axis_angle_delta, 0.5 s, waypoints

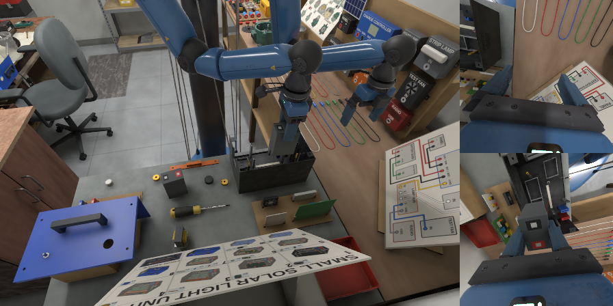R 420 178 255, 0 0 -100, -100 10 0, 47. L 396 443 231, 0 0 -100, 0 100 0, 94. Base. Camera 861 -78 726, -63 12 -76, 20 98 -1

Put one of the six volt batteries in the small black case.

right position: -1.1 1.4 -11.0; rotation: 0.03 0.04 1.00 6.2; gripper: 3.7
left position: 0.0 -0.1 0.1
base: 0.0 0.0 0.0
